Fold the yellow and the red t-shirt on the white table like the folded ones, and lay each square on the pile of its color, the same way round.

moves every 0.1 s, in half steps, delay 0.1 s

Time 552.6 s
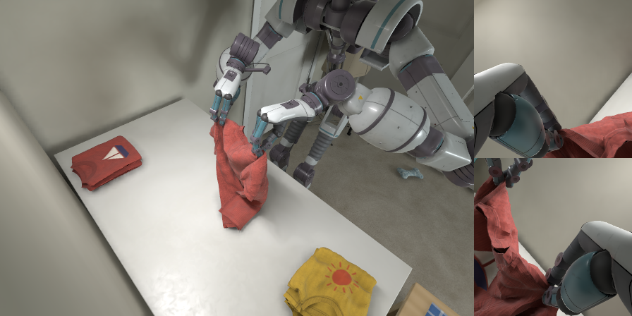C548 R491639421475593472465464413000t522548654i532564655m506561653e496679539 L519627371465588468584545530000t521453653i526436655m506439654e667625365

R453448490492508512500 L463458484496498509500
R453444488491506509500 L461452483496498509500
R452444485491504509500 L461454483494498508500
R452444485492502507500 L461454483494496508500
R452444483490502506500 L462454481496496509500
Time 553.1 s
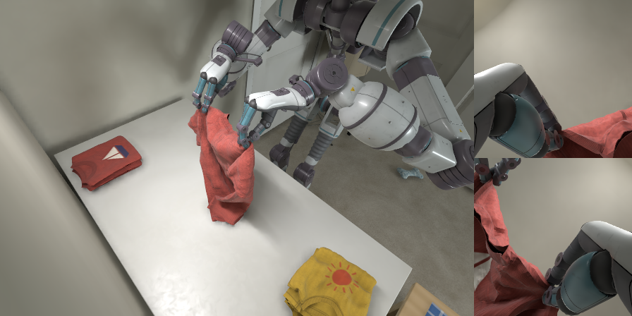C548 R479626418466588468463456418000t522548654i532564655m506561653e489673534 L510616367460584464581551529000t521453653i526436655m506439654e655626362

R450442480490504506500 L464454482496498509500
R451444478490504506500 L464454482494498508500
R451444478489504508500 L463456480495498506500
R451446478489502508500 L461458479495496506500e458492495
R449448477490502506500 L461460479496496509500e460492496
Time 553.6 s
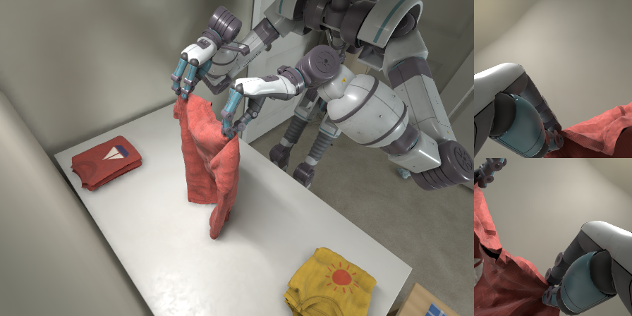C548 R464609412459583461464446424000t522548654i532564655m506561653e482665528 L499602361455579459576558529000t521453653i526436655m506439654e643626361

R450448475490504506500 L461460479496498509500
R451454473490504506500 L460468478494498508500
R449450473489504508500 L459464475494498508500
R447456472491502509500 L458470477494498508500
R445460471491502509500 L457468474494498508500
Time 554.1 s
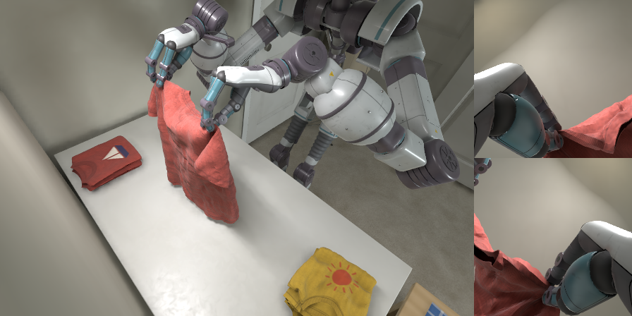C548 R449595405453577456465438429000t522548654i532564655m506561653e478658521 L487592355451574454571564528000t521453653i526436655m506439654e631625361

R445462471490502506500 L457472474495500506500
R445466471490502506500e487474489 L456472472495500506500
R444466468492500507500 L457474470495500506500
R447470467492500507500 L458476473496500507500
R451476469492500507500 L461482474496498507500e470494503
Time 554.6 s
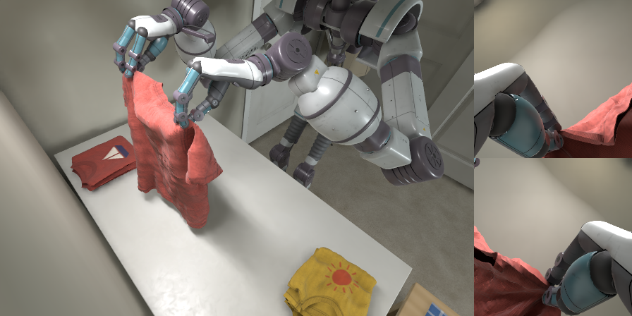C548 R436586397448571452468432434000t522548654i532564655m506561653e474650517 L477585348447570451568569526000t521453653i526436655m506439654e620623361

R456480472493502505500 L466482474495498506500
R463480475495502506500 L470484479496500505500
R469484478496500505500 L475488483496500505500
R475488483496500505500 L480490486
R479490488 L485492490498500504500
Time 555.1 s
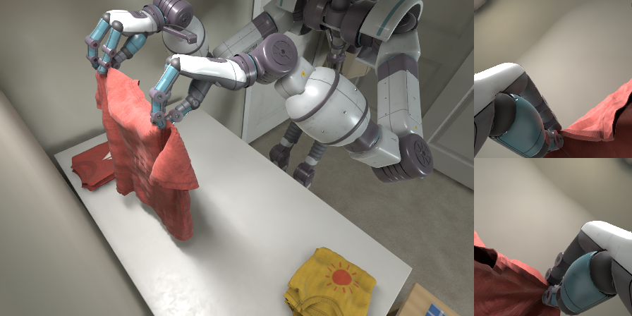C548 R423580389445566449471427438000t522548654i532564655m506561653e472645513 L467581341445565448564573524000t520453653i526436655m506439654e613622362

R486494493 L490494493
R491496496497500501500 L495498496
hold
L500500500
hold
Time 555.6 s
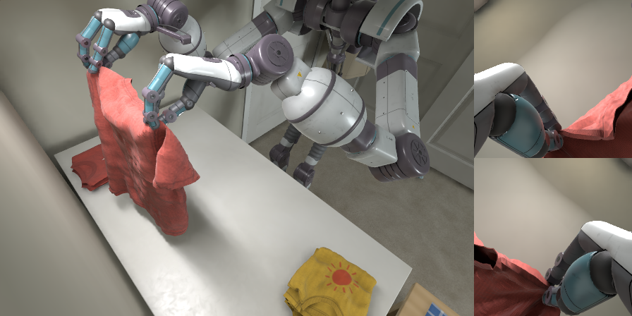C548 R420579387444564448472426439000t522548654i532564655m506561653e472644511 L465580340444564448563574523000t520453653i526436655m506439654e611622363

hold
hold
hold
hold
hold
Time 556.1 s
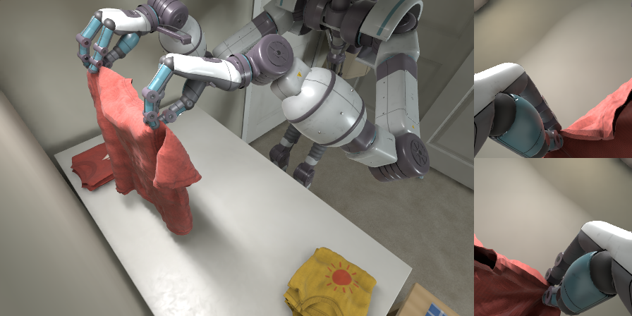C548 R420579387444564448472426439000t522548654i532564655m506561653e472644512 L465580340444564448563574523000t520453653i526436655m506439654e611622363

hold
hold
hold
hold
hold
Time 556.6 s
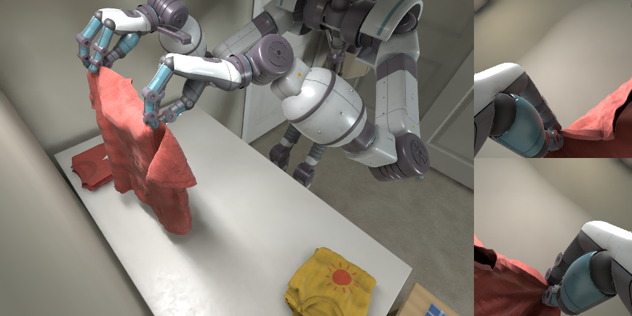C548 R421579387444564448472426439000t522548654i532564655m506561653e472644512 L465580340444564448563574523000t520453653i526436655m506439654e611622363

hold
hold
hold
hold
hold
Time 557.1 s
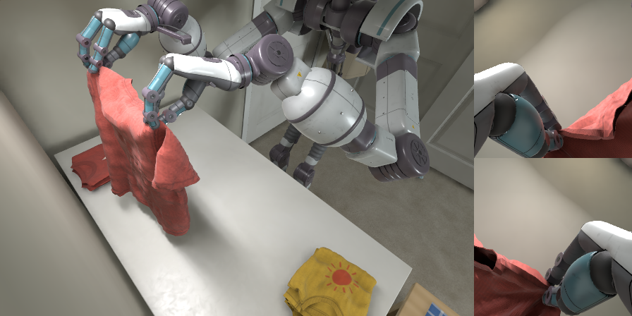C548 R421579387444564448472426439000t522548654i532564655m506561653e472644512 L465580340444564448563574523000t520453653i526436655m506439654e611622363

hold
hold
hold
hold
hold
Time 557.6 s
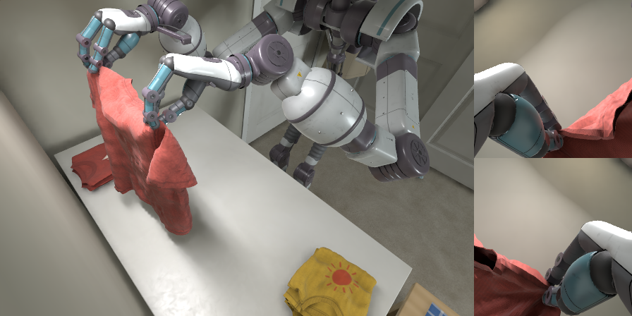C548 R421579387444564448472426439000t522548654i532564655m506561653e472644512 L465580340444564448563574523000t520453653i526436655m506439654e611622363

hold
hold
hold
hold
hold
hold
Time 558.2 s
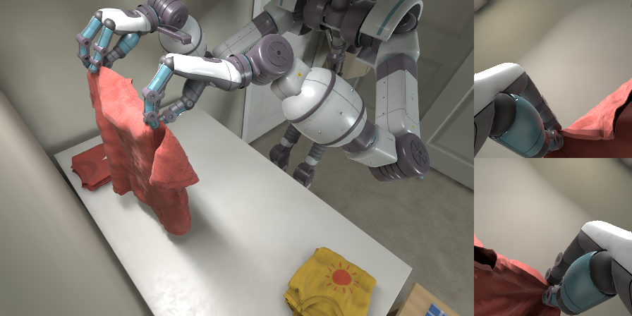C548 R421579387444564448472426439000t522548654i532564655m506561653e472644512 L465580340444564448563574523000t521453653i526436655m506440654e611622363

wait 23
R503502495 L503502495
R507504490 L505502489498502499500
R512506479 L513506478497504496500
R517508470 L519510469497504496500
R522510464501500498500 L523512462497504496500
R522514464 L525514459497506496500
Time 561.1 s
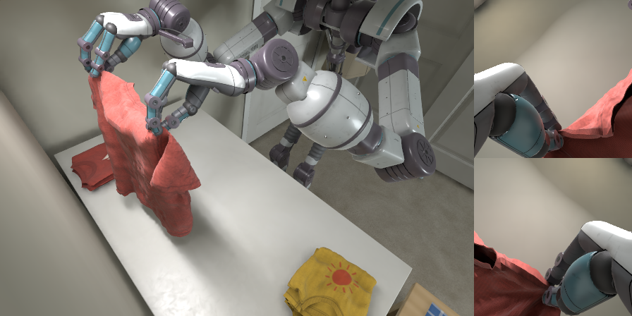C548 R423580383444564448472426439000t522548654i532564655m506561653e474644509 L467581335444564448565573521000t521453653i526436655m506440654e615621361

R520512463 L525510459495506496500
R523514462502500501500 L524512460496506494500
R523512462503500499500e498486486 L524512460496506494500e539476488
R521512461e487478496 L525512459496506494500
R519510465e493482492 L525512459495506496500
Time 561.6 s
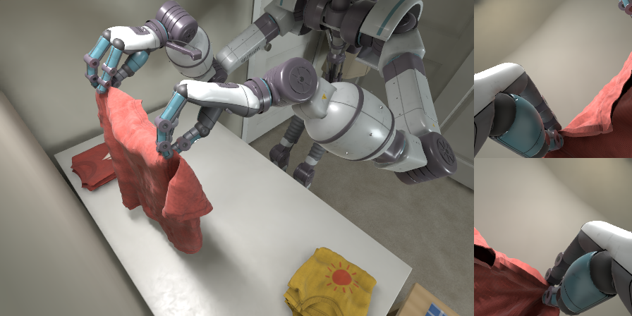C548 R429584373445566449471427438000t522548654i532564655m506561653e477644502 L474584324445565449569570515000t521453653i526436655m506440654e625617359

R522512464e495484491 L525512459495506496500
R523514462e493478492 L525512459498506495500
R520512463501500498500e495482488 L525512459498506495500
R519510465e495480488 L523512462495506496500
R518512469e490478493 L519512467497504496500
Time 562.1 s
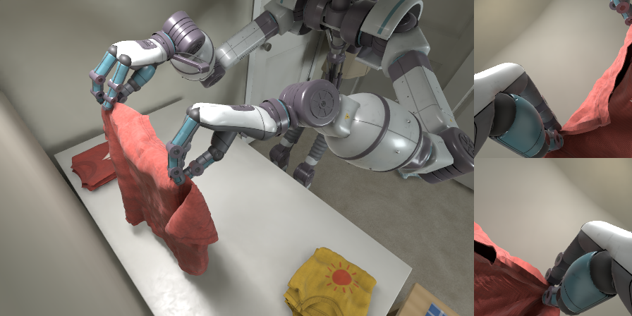C548 R434586363445566449470428438000t522548654i532564655m506561653e475638499 L481587313445566449573568509000t521453653i526436655m506440654e634612357

R512504479e493482496 L514504476497504496500
R508506488 L509506487
hold
hold
hold
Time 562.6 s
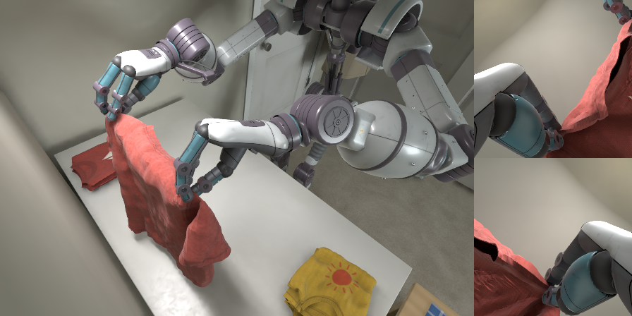C548 R438588358445567450470428437000t522548654i532564655m506561653e474635498 L484589307445567450575566505000t521453653i526436655m506440654e638609356

R500500500
hold
hold
hold
hold
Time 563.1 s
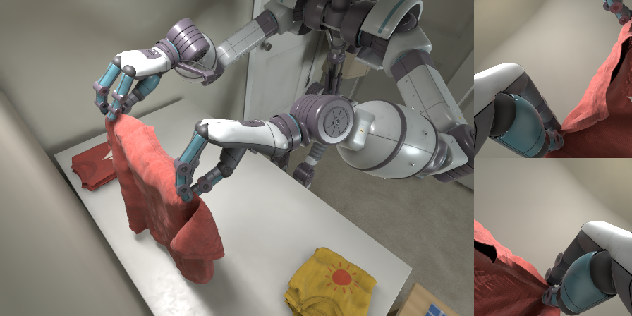C548 R438588358445567449470428437000t522548654i532564655m506561653e474635498 L484590307445567450575566505000t521453653i526436655m506440654e638609356

hold
hold
hold
hold
hold
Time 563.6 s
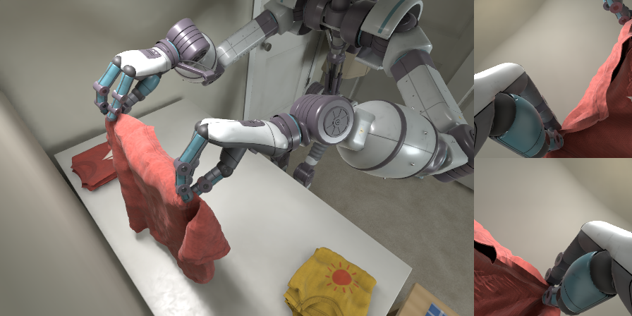C548 R438588358445567449470428437000t522548654i532564655m506561653e474635498 L484590308445567450575566505000t521453653i526436655m506440654e638609356

hold
hold
hold
hold
hold
